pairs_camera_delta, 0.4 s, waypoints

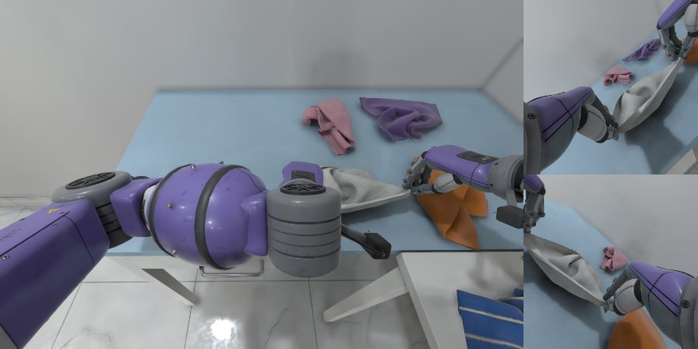R 309 26 449, -6 50 87, -31 -83 46, 0, tips 15 42 124, 22 55 126, 3 51 124, -13 47 122. L 78 53 425, 3 48 88, -18 87 -47, 0, tips 15 -37 125, 21 -51 126, 4 -50 125, -13 -47 122. Base. Head 0 52. Camera 1263, 0 -62 -78

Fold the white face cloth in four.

R: position x=+1 y=-2 z=-3 rotation rx=+0.2 ry=+0.4 rz=+0.2 thumb thumb_x=+4 thumb_y=+33 thumb_z=-17 index index_x=-3 index_y=-21 index_z=-9 middle middle_x=+1 middle_y=-8 middle_z=-4 ring ring_x=+0 ring_y=+0 ring_z=+0 | L: position x=+0 y=-3 z=-3 rotation rx=+0.2 ry=-0.2 rz=-0.2 thumb thumb_x=+4 thumb_y=-37 thumb_z=-18 index index_x=-2 index_y=+21 index_z=-10 middle middle_x=+0 middle_y=+9 middle_z=-5 ring ring_x=+0 ring_y=-1 ring_z=+0 | base forward=+0 left=+0 turn_left=+0.0 | head pan=+0.0 tilt=-0.1
